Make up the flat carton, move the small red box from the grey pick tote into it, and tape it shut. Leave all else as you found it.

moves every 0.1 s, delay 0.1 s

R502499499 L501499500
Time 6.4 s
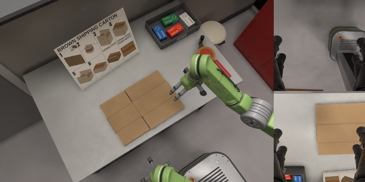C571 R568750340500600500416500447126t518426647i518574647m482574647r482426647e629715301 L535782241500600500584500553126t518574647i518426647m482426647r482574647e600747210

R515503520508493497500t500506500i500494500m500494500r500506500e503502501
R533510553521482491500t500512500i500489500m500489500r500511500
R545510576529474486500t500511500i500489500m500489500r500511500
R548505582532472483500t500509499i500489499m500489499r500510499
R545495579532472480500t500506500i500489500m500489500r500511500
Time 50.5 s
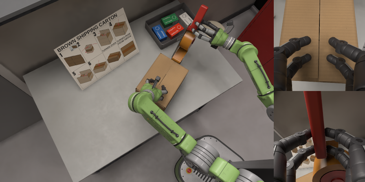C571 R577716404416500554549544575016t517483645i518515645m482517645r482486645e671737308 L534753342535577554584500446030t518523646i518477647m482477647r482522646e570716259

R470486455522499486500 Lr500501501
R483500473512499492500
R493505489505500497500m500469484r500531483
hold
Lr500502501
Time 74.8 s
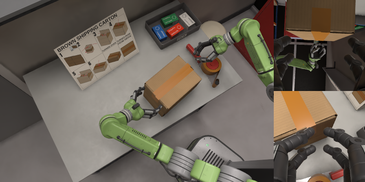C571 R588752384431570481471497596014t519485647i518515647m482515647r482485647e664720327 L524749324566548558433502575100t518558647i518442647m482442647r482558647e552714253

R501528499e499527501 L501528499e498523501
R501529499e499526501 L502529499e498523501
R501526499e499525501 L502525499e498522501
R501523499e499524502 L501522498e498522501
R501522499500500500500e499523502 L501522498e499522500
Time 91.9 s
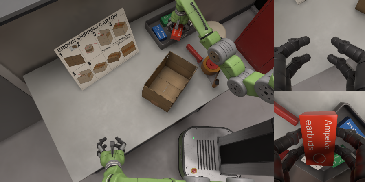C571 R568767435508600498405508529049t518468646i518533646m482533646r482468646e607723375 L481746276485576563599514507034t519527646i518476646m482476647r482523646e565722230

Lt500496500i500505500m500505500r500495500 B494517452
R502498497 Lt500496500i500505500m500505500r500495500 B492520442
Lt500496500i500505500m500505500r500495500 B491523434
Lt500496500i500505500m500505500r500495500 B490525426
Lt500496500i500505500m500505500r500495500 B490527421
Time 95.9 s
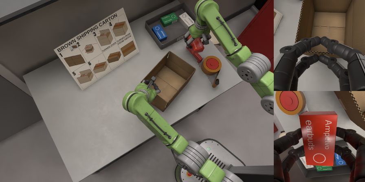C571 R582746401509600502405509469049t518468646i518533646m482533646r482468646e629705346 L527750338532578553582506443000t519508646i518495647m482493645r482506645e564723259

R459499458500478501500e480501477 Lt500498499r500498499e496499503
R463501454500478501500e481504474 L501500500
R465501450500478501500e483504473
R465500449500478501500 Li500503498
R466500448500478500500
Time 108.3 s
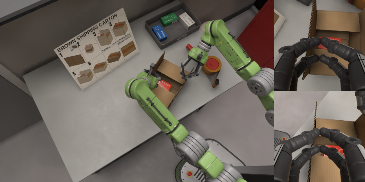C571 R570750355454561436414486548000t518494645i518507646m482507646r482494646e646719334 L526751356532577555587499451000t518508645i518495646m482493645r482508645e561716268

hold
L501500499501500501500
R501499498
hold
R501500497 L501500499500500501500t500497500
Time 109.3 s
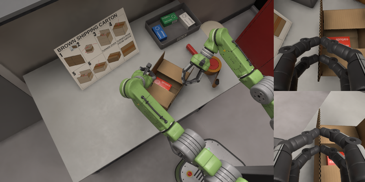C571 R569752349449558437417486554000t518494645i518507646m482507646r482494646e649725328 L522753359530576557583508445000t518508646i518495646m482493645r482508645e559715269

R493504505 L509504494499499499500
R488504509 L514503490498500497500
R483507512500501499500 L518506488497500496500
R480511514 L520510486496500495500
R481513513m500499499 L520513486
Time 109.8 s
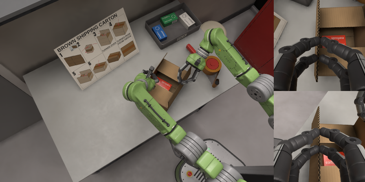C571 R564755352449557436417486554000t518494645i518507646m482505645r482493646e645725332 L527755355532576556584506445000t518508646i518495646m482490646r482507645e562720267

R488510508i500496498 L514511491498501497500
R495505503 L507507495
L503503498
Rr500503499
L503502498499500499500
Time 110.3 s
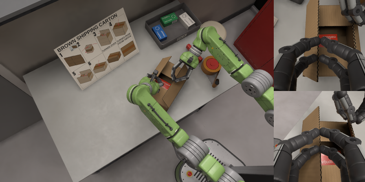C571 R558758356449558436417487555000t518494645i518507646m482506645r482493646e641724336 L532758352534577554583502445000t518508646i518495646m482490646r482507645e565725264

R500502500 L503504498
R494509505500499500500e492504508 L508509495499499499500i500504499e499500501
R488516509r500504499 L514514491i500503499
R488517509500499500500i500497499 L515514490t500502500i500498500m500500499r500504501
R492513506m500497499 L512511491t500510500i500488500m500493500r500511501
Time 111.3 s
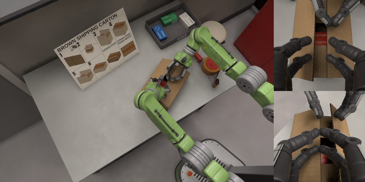C571 R553765359449557436417487554000t518494645i518507646m482506645r482492646e635725341 L539764347534577555584502446030t518524646i518477647m482476647r482522647e571731259

R500500502501500500500 L503514498
R505490507502500499500 L502519499t500499500m500501500
R511479514504501498500 L501525499
R520473527506501497500t500495501i500504500m500504501r500498500 L501526499m500501501
R526475534507501496500t500482501i500516501m500517502r500484501 L502523498
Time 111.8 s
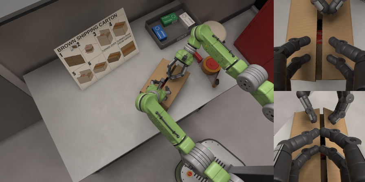C571 R554762363450560438417486554000t518494645i518507646m482506645r482493646e636722342 L540770347534577555584501446031t518523647i518477647m482476646r482521646e573735258

R519484525t500477501i500524501m500525502r500476501 L502515498m500498502r500504502
R508494509502500498500t500479500m500522500r500478500 Lm500497502r500505502
Lm500497502r500506503
R500499498t500496500r500495500 Lm500496502r500507503
Ri500501499m500502500r500499500 Lr500508503
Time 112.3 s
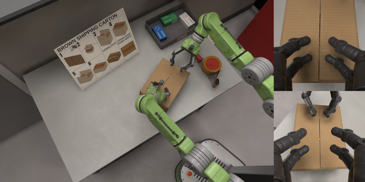C571 R561756373452566442417486554045t518469646i518530647m482529647r482470647e638715347 L540775347534577554584501446030t518523647i518477647m482479646r482519645e573737258

Lm500495502
Rm500499500 Lr500510503
R500500500t500501500m500499500 Lm500494502
Ri500499500r500501500 Lr500511503
Rm500499500 Lr500512503
Lm500493502r500513503
hold
R507504504500505493500e501504500 Lm500492502r500513503
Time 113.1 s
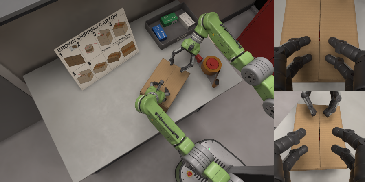C571 R561756373452566442417486554045t518470647i518530647m482530646r482469647e638715347 L540774347534577554584501446030t518523647i518477647m482479646r482520646e573737258

R518511514501515481500 Lr500513503
R527518521503523472500 Lr500513503
R531519524504527470500 Lr500514503
R531520524505529471500 Lm500493501r500513502
R531520524507530472500 Lr500513502
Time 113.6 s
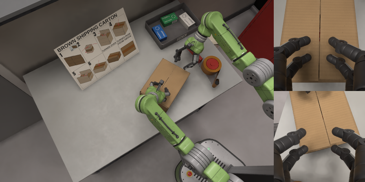C571 R571763381462582457434509575044t518470647i518530647m482530646r482470647e640715346 L540774347534577554584501446030t518523647i518477647m482477647r482522646e573737258

R529520523507531474500
R528520522507534477500
R528520522506538480500 Lm500496501
R528519522504542483500
R527518521503545485500
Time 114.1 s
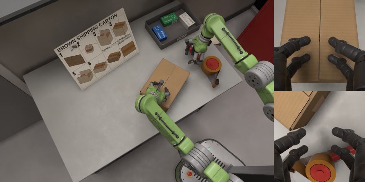C571 R586774395484597482494517598044t518470647i518530647m482530646r482470647e642716343 L540774347534577554584501446030t518523647i518477647m482475647r482525646e573737258

R526518521504546487500 Lm500497501r500510503
R526518521505547489500 Lr500509503
R526518521506547491500 Lm500498501
R520514515506537494500
R510507507504519497500 Lr500509502
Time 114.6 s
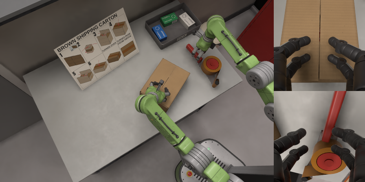C571 R600783407497600497570504571044t518470647i518530647m482530646r482470647e644719344 L540774347534577554584501446030t518523647i518477647m482475647r482524647e573737258

Lm500499501r500508502
R500500499
hold
Lm500500501
R500502499t500503500i500497500m500498500r500503500 Lm500501500r500507502
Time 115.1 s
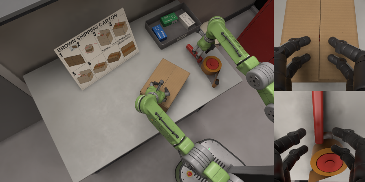C571 R603785409499600501581500558044t518470647i518530647m482530646r482470647e645720344 L540774347534577554584501446030t518523647i518477647m482475647r482525647e573737258

R500515500500500499500i500496499m500496499r500504499
R500529500t500509498i500488497m500488497r500513497
R499531500t500504500i500496500m500496500r500504500 Lr500506502
R499524500t500503500i500497500m500497500r500503500 Lm500501499
R500512499t500509498i500488497m500488497r500512497
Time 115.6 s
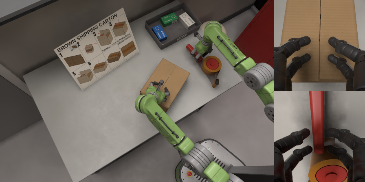C571 R602796410501600500581499558031t518476646i518523646m482523645r482477646e644725345 L540774347534577554584501446030t518523647i518477647m482475647r482525647e573737258

Rt500501500i500498500m500499500r500502500e500526500 Lm500502499r500505502
Rt500498500i500503501m500502501r500497501
R500500499t500497501i500503502m500504502r500497501
Rt500509498i500488497m500488497r500512497 Lm500503500r500504502
Rt500520493i500473489m500474489r500527489
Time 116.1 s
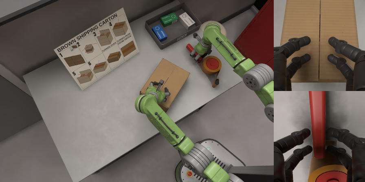C571 R602798409500600500581499558028t518478646i518521646m482522646r482478646e644726345 L540774347534577554584501446030t518523647i518477647m482475646r482524647e573737258

Rt500499501i500501501m500501501r500499501
Rt500501500i500495499m500496500r500505499 Lm500504500
Rt500511496i500482493m500483494r500518493 Lr500503501
Rt500521490i500469484m500470485r500531484
Rt500522490i500469483m500469484r500532483
Rm500470484
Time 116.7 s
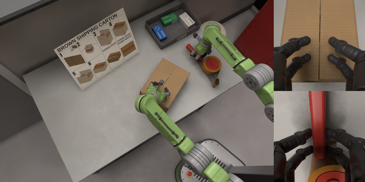C571 R602798409500600500581499558016t518483645i518515645m482515645r482483645e644726345 L540774347534577554584501446030t518523647i518477647m482477647r482524647e573737258

Lr500502501
hold
Rt501520490
hold
R501496500 Lm500503499r500501501
R500483501e499496502
R499468502501501503500e502500500 Le500502501
R499459505505503512500
R501457506508505522500 Lr500500501
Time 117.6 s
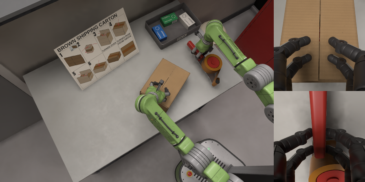C571 R602790410497600502582502558015t519484644i518516645m482516645r482484645e645726344 L540774347534577554584501446030t518523647i518477647m482478646r482524647e573737258

R502459507511506527500
R501461508511506529500
R499467509511506528500
R498471509511506528500t500519491i500469483m500469482
R498476508511506528500 Lm500501500
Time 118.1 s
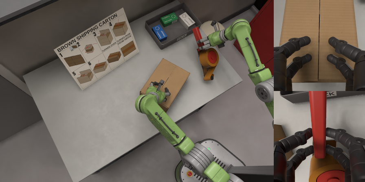C571 R600771416451584523579531552015t519484644i518516645m482516646r482484645e660734333 L540774347534577554584501446030t518523647i518477647m482478646r482523647e573737258

R498480508512505529500
R497486508512505529500
R496492508511506529500 Lm500500501
R494498508511506529500
R492504508512506529500 Lr500500501
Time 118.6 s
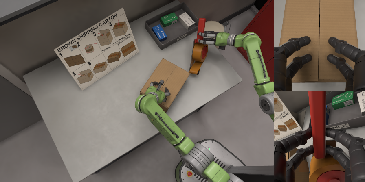C571 R598762421421543543561557554016t518484645i518515645m482516645r482484645e670748322 L540774347534577554584501446030t518523647i518477647m482478646r482523647e572737258

R490509508512506529500
R490511508511506527500 Lm500499501
R494508505507504518500
hold
R499499499 Lm500498501
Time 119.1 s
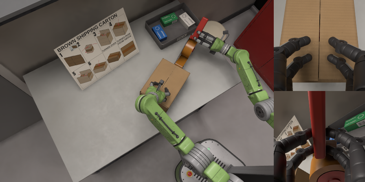C571 R594765425416501554540569561016t518484645i518515645m482516645r482485645e671763318 L540774347534577554584501446030t518523647i518477647m482479647r482524647e573737258

Lr500499500
R498500498499500501500
R491502490495500504500 L501507499m500497500
R484505483490500507500 L501507499
R486503485489500507500
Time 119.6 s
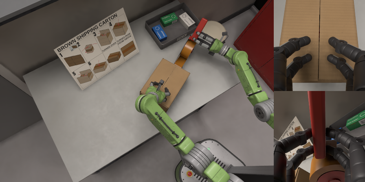C571 R592766423416500554537573558016t518484645i518515645m482516645r482485645e671763317 L540774347534577554584500446030t518523647i518477647m482478646r482523646e573737258

R493497492492500506500t500519491r501528485 Lm500497501
R495481493498499502500i501470484r501525487 L501507499
R493464490504499498500
R489448484509499494500r500522488
R485443478515499490500
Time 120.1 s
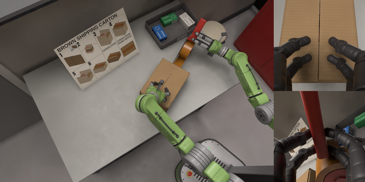C571 R588755417416500554538572558016t517483645i518514645m482520646r482488644e671760312 L540774347534577554584500446030t518523647i518477647m482478646r482523646e572737258

R478437467528499481500 Lm500496502
R471438456538500474500 Lr500500502
R464451447538500475500i500471484m500464480r500524487
R464471446530499481500m500466482r500527486
R474490461518499489500 Lr500500501
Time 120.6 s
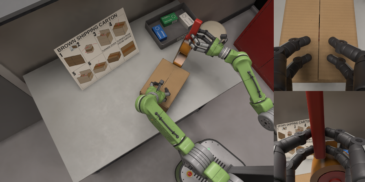C571 R575730398416501555554517583016t518483645i518515645m482516645r482484645e670755305 L540774346534577554584500446030t518523647i518477647m482478647r482523647e572737258

R487500480509499495500m500469483r500530485 Lm500496501
R496505494503499498500
R499504499
Lm500496501
hold
R498504498
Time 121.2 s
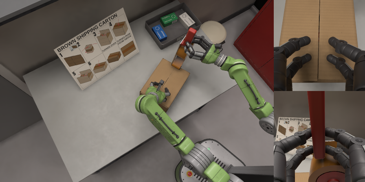C571 R570729390416500554554502584016t518483645i518515645m482515644r482484645e670755301 L541774346534577554584500446030t518523647i518477647m482477647r482522647e572737258

R490504487499500500500 Lm500495501r500501501
R481505474498500501500
R477506467496500502500
R478507468493500503500e503500490
R480508471493500504500e502502492
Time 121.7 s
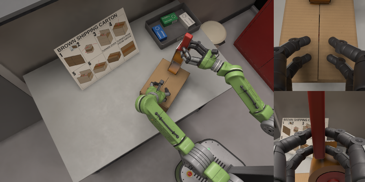C571 R563729379416499554554507584016t518483645i518515645m482515644r482484645e671754297 L540774346534577554584500446030t518523647i518477647m482477647r482523647e572737258

R482508474495500503500e500502494 L499504499
R486505480499500500500 L490488498498500503500
R489501484504500496500 L477468497498500507500
R485496476512500491500 L463452500499499512500m500501500
R477494463519499487500 L456451503498499514500m500503499r500499499
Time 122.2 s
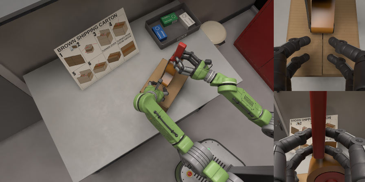C571 R556730370416500555554512583016t518483645i518515645m482514644r482483645e671754295 L536769346531579552584503446030t518523647i518477647m482473648r482524648e570733259

R468499449525499483500t500519492i500470484m500471484r500532483 L455457510498499515500m500504499
R462506441530500479500 L460465519499498516500
R459517439532500477500 L476476528498498514500
R461528441532500478500 L493484534498498511500
R467536449529500479500 L513492539498498509500
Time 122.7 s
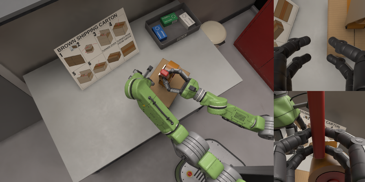C571 R540730344416499554550460577016t518483645i518514645m482515645r482484645e664756293 L515750353510586550582521447030t518523647i518477647m482477647r482523647e562714269

R473537457526500482500t500521490i500472485m500469483r500529484 L528498541498498508500
R480534468521499485500 L538504541497498508500
R486529477516499489500 L543510539495497508500
R492521486510499493500 L549519531493497506500
R496514491506500496500 L553526521491497503500
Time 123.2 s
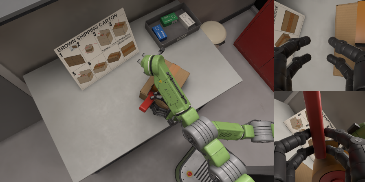C571 R527747323416500554531417547016t517482646i518514645m482517645r482485645e655761289 L529751375496590543580529448030t518523647i518477647m482477647r482523647e574708284

R499508496502500498500 L552533507489497499500e525506514
R500503498 L547535495488498496500e519509509
Rr500527486e499499500 L538537485489499493500e512519504
L529534482491500491500e505517501
L519533483492500490500e498507501
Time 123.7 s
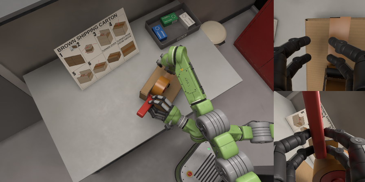C571 R526750322416500554528414543016t517482646i518513645m482517645r482486645e655761288 L550766376498596527583516447030t518523647i518477647m482477647r482523647e583712289

R498500497e499499500 L511529487493500490500e494497505
R491501485499500501500e490497496 L505517493496500494500
R482502471500500500500e480498492 L502508495e497497502
R475503461501500500500 L502507496499500499500r500503501
R472504458
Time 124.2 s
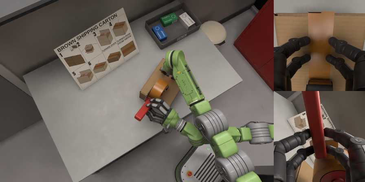C571 R522750316416500554527414542016t517482646i518513645m482517645r482485645e651760287 L556776372510598518584502446030t518523647i518477647m482475646r482520646e582713290

R473503460499500500500 Lr500505502
R477502465500499499500 Lm500503501r500505502
R483500473505499497500t502522490i500474486 Lr500505502
R489499481508499494500 Lr500506502
R494501489505500496500 Lm500503500r500506502
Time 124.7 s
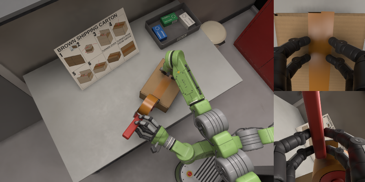C571 R510752297416500554524411538016t517482645i518513645m482517645r482485645e638757279 L556776372510598518584502446030t518523647i518477647m482476647r482521646e582712290

R499503497500500500500i499472485m499473485r499533483 Lr500506502
R505504505498500502500r500534482 Lr500507502
R508500510 Lm500503500
R508495511502500499500r500533483
R507494509506500496500e506497505 Lr500508502
